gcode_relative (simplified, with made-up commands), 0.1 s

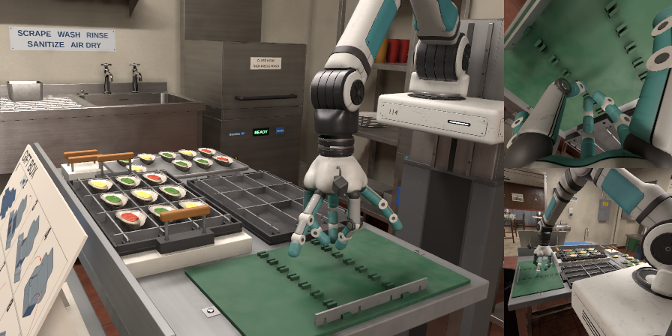R 632 196 46, -1 8 -100, -12 -99 -8, 15, tips 0 -14 147, 111 -36 129, 9 13 146, -9 13 147, -111 -36 130. Base. Camera 1217 712 377, -59 -76 -26, -80 60 3

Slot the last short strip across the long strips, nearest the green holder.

G91 G1 X11.1 Y28.6 Z-0.2 A-0.5 B-0.3 C0.3 S14.9
